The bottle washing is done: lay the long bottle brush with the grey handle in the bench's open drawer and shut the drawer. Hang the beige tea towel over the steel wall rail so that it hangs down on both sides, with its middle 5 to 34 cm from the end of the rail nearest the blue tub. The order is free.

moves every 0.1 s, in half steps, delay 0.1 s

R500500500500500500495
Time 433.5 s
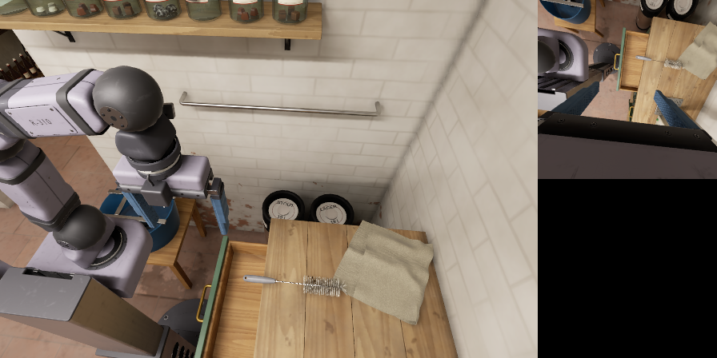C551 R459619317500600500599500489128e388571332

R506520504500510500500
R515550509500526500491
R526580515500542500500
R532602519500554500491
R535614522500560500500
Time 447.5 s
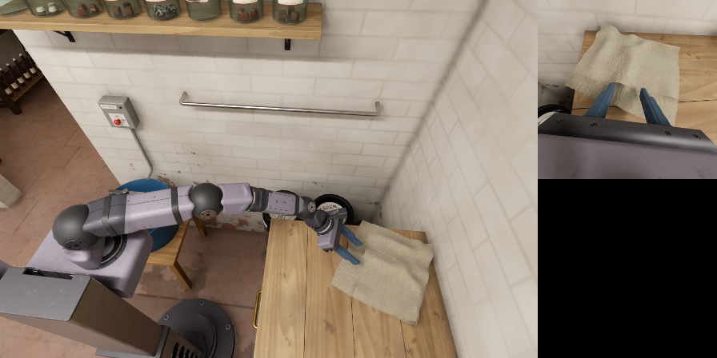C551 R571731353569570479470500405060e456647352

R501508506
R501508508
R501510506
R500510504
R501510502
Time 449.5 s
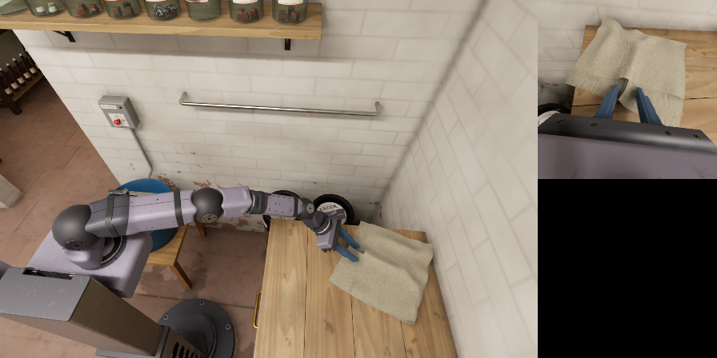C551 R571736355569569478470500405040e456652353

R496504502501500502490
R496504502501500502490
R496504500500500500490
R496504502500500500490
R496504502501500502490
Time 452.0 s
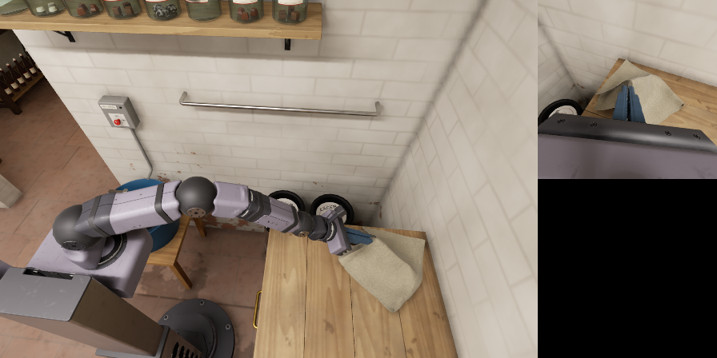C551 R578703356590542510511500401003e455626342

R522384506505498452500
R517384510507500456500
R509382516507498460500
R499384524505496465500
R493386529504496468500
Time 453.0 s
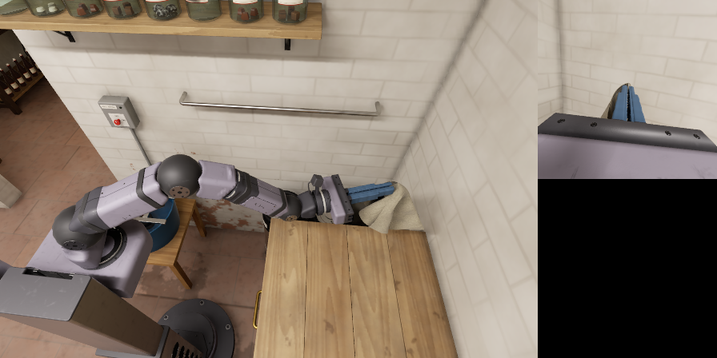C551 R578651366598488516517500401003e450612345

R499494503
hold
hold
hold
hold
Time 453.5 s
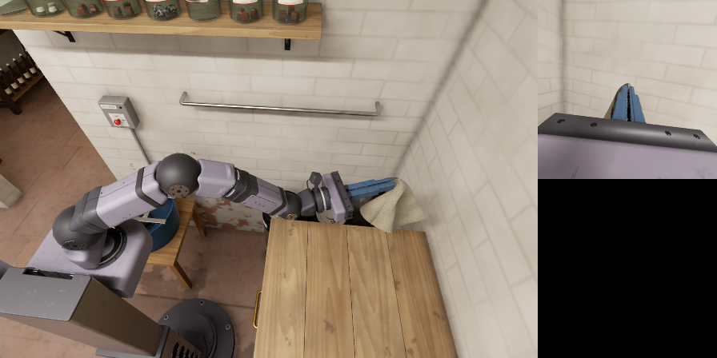C551 R578650367598487517517500401003e450612345

hold
hold
hold
hold
hold
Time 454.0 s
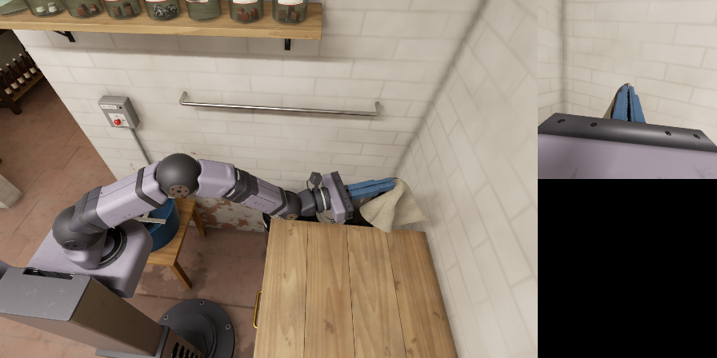C551 R578650367598487517517500401003e450612345

hold
hold
hold
hold
R480488513500498500500
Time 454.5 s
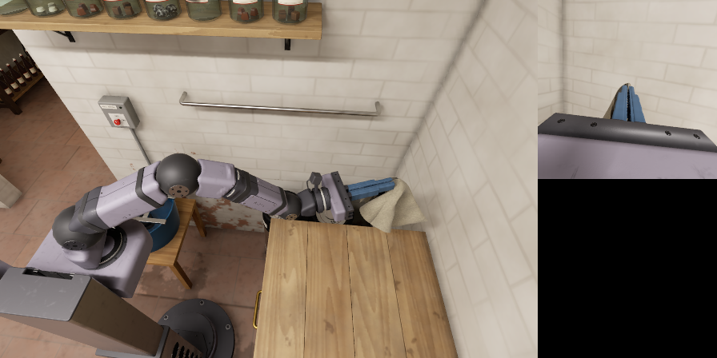C551 R578650367598487517517500401003e450612345

R458474529500496500500
R436458543500492500500
R421450554502488499500
R409444561502486499500
R404440565500486500500
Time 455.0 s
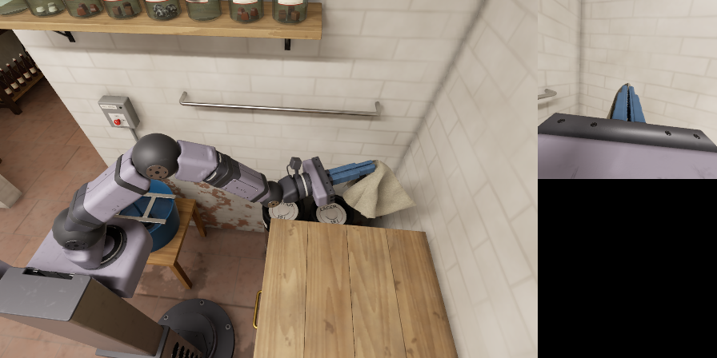C551 R560640379596487525525501403003e438596348

R399436569500486500500
R398438568500484500500
R398440568500482500500
R399442569500480500500
R396444573499480498500
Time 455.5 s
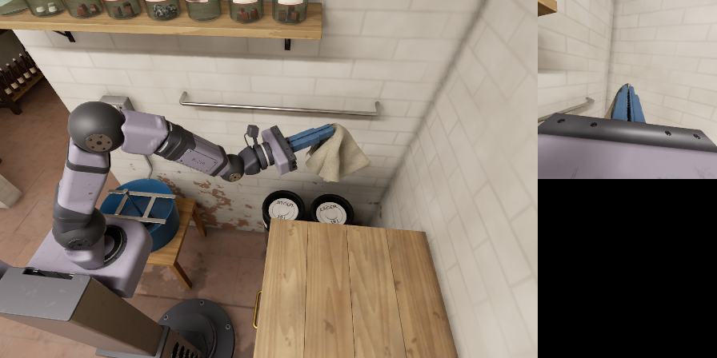C551 R532623398591487539539501408003e416580348

R395450575499478498500
R393454576502476499500
R392456579502476499500
R392464579501476497500
R391468580501474497500
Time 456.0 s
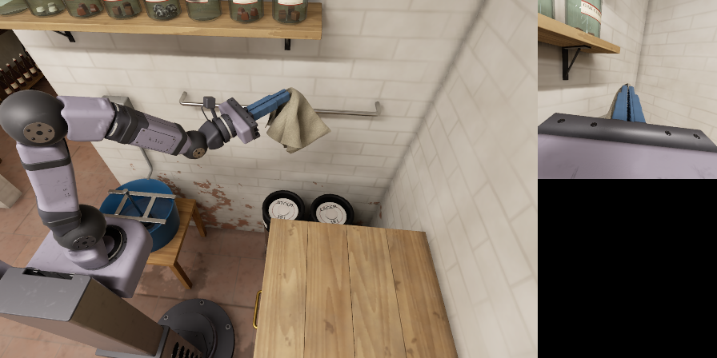C551 R500610421580486559559500420003e397573343

R388474583501472497500
R388478583501470497500
R390482584501470497500
R389484587502470499500
R392484588502470499500
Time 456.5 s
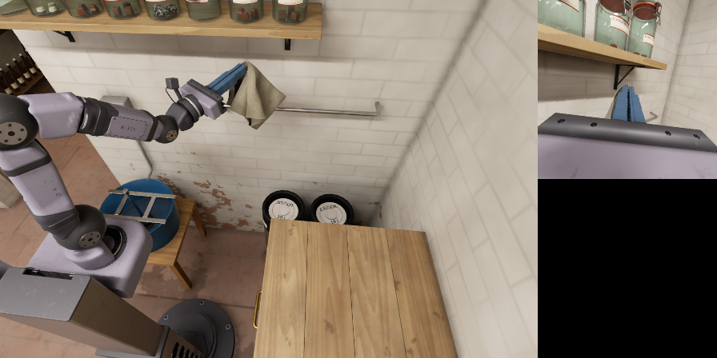C551 R469604444561484577578501438003e388571340

R402486590503472497500
R421488599503474497500
R445492604501478497500
R470494607500484500500
R488496603500488500500
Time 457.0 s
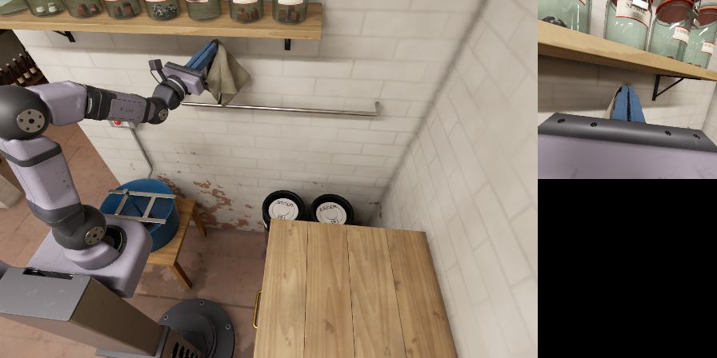C551 R453602472545482587589500454003e392573350

R501496600500490500500
R510500594500492500500
R511518582496494502500
R510540568494496502500
R508558538493498503500
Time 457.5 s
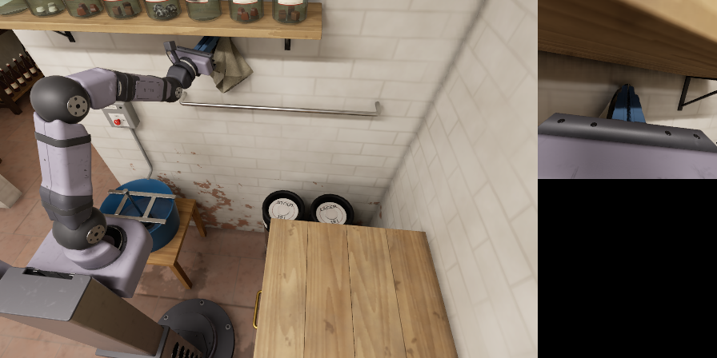C551 R455607494540485590591500459003e399581367

R506574513489500505500
R503584501483500507500
R500586500480500509500
R502588499474500511500
R501592497469500513500
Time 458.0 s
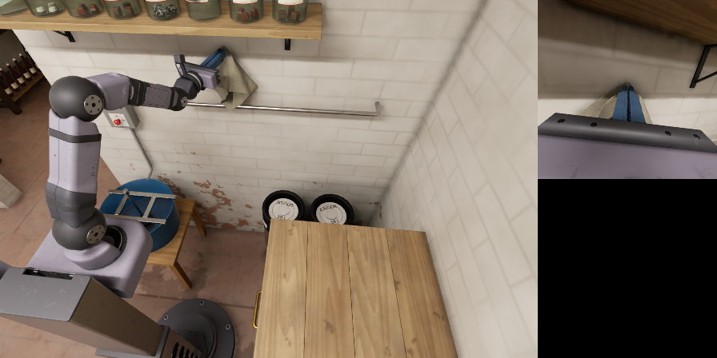C551 R455628494541502591591500459003e400584371

R499588494465500515500
R499584492463500516500
R499568494471500513500
R500552496478500509500
R501530497487500506500
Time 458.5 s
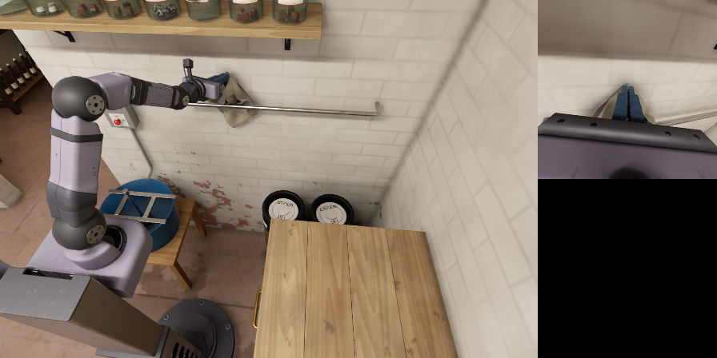C551 R455648493539533586591500459003e401584372

hold
hold
hold
hold
hold
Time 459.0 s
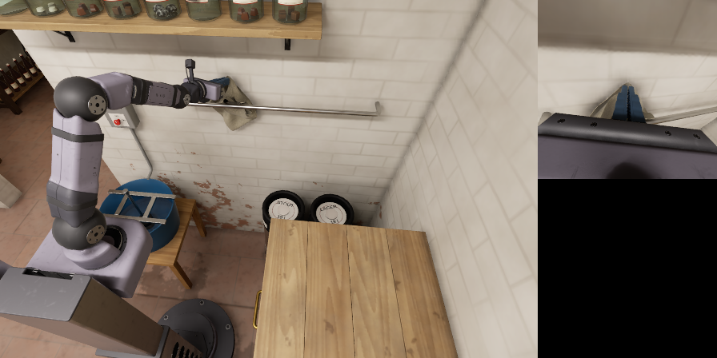C551 R455650492539535585591500459003e401584372

hold
R498498501
hold
hold
hold
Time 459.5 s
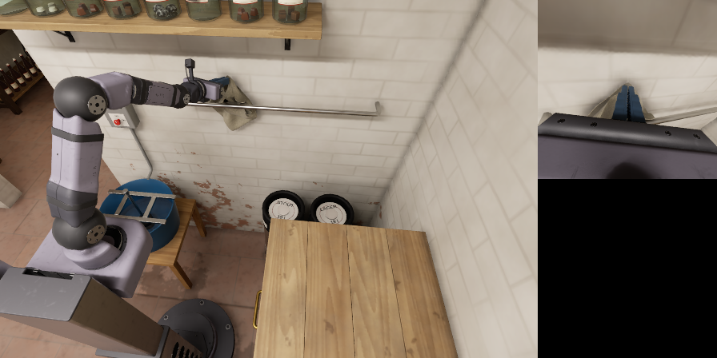C551 R455649493539535585591500459003e401584372

hold
hold
R502518495480502509500
R499534487461500517500
R495534483460500519500
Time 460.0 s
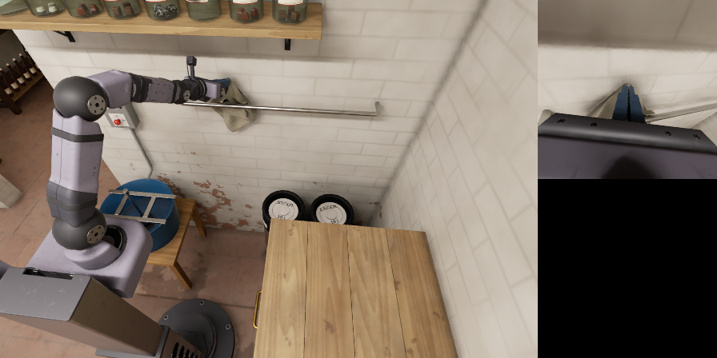C551 R455653491536549579591500459003e401584372

R498534479462502518500
R499532478463502516500
R496532471461500517500
R494534455460502517500
R493506449472502512500
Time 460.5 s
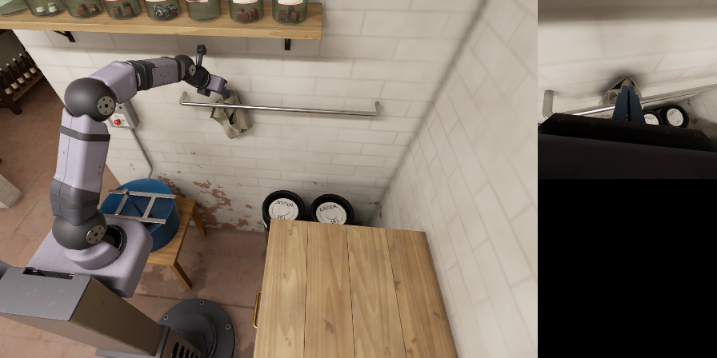C551 R454662482526580553590499457003e404588377

R495442459502502499500
R496440476513502494500
R498522496504500498500
R502554510496500502500
R503484503502500499500
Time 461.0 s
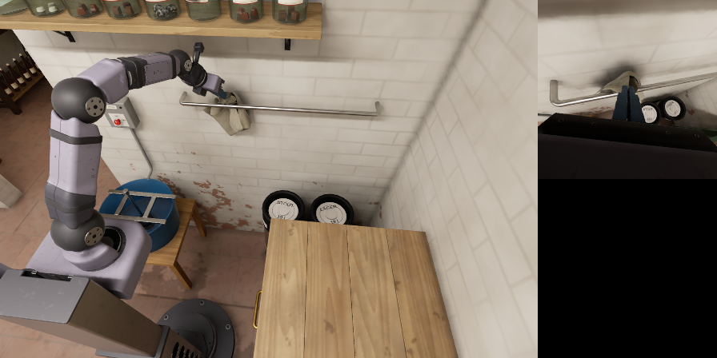C551 R453661479527579556590500457003e402585373

R499448494502500499500
R496518495487500506500
R500576511480500509500
R505560517
hold
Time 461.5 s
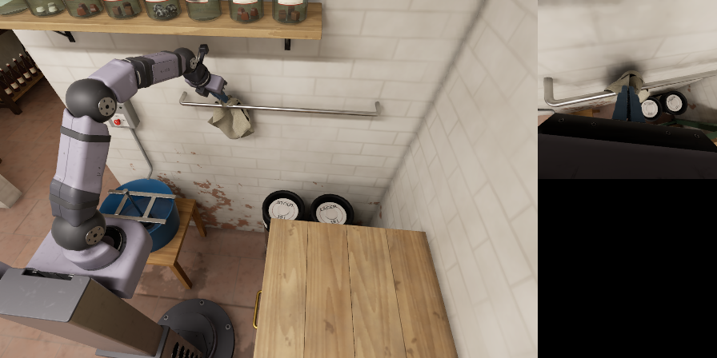C551 R454665481524584549590499457003e404589377

hold
hold
hold
hold
R500502500
